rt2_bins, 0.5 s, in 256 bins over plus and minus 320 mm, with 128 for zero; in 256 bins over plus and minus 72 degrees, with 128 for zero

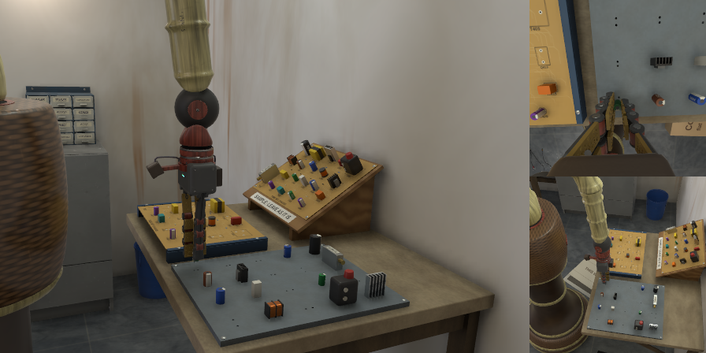R 378 -231 45, 0 0 -100, -31 -95 0, 10. Camera -152 -984 412, 67 71 -23, 73 -68 4

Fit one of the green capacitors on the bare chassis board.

0 140 170 144 128 128 127 255
